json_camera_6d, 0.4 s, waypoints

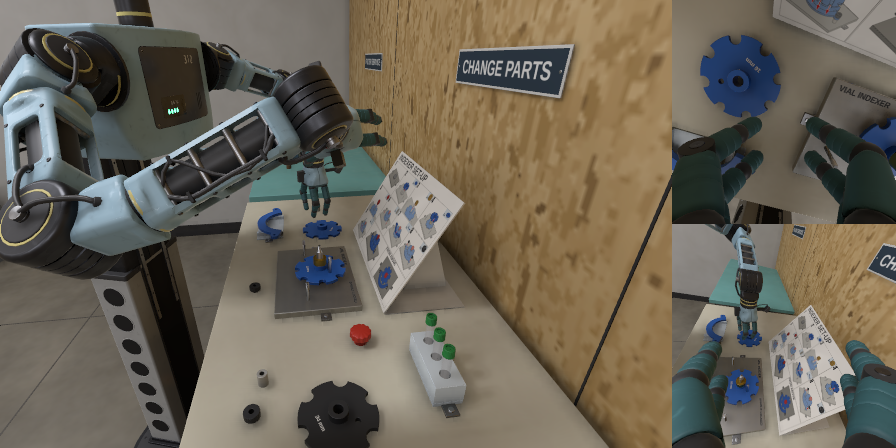R 10 -141 588, 15 -8 98, 96 -23 -17, 112, tips 19 -66 131, 19 66 131, -19 66 131, -19 -66 131. L -61 -47 1035, 2 89 45, 43 40 -81, 40, tips 19 28 131, 19 -28 131, -19 -29 131, -19 29 131. Base. Camera 1378, -1 -90 -44
{"right": {"position": [0.010, -0.141, 0.588], "rotation": [-0.243, -0.969, -0.045, 0.958, -0.232, -0.169], "gripper": 0.112, "thumb": [0.019, -0.066, 0.131], "index": [0.019, 0.066, 0.131], "middle": [-0.019, 0.066, 0.131], "ring": [-0.019, -0.066, 0.131]}, "left": {"position": [-0.061, -0.047, 1.035], "rotation": [0.901, -0.208, 0.382, 0.434, 0.396, -0.809], "gripper": 0.040, "thumb": [0.019, 0.028, 0.131], "index": [0.019, -0.028, 0.131], "middle": [-0.019, -0.029, 0.131], "ring": [-0.019, 0.029, 0.131]}, "base": [0.000, 0.000, 0.000]}

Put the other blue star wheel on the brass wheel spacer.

{"right": {"position": [0.010, -0.141, 0.589], "rotation": [-0.244, -0.969, -0.044, 0.957, -0.233, -0.170], "gripper": 0.112, "thumb": [0.019, -0.066, 0.131], "index": [0.019, 0.066, 0.131], "middle": [-0.019, 0.066, 0.131], "ring": [-0.019, -0.066, 0.131]}, "left": {"position": [-0.055, -0.029, 1.116], "rotation": [0.335, -0.418, 0.845, 0.942, 0.137, -0.305], "gripper": 0.041, "thumb": [0.019, 0.028, 0.131], "index": [0.019, -0.028, 0.131], "middle": [-0.019, -0.029, 0.131], "ring": [-0.019, 0.029, 0.131]}, "base": [0.000, 0.000, 0.000]}
